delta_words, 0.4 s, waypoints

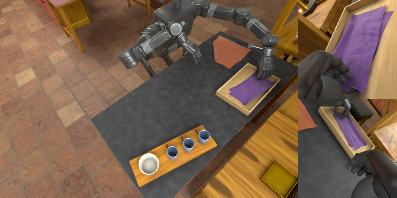R 189 715 806, 0 100 0, 92 0 -39, 70, tips 15 4 125, 21 89 126, 3 89 126, -13 90 122, -27 92 108. L 627 867 751, -1 100 -6, 18 6 98, 25, tips 15 -26 124, 21 -67 125, 4 -66 125, -12 -65 122, -28 -67 109. Base. Camera 892, -9 81 58, 99 10 0

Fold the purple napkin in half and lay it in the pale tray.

R down 1 close 1t500500500i500500500m500500500r500500500l500500500 L right 1 down 1 away 5 tipaway 0 close 13t500494500i500507500m500508500r500508500l500508500 B500500500
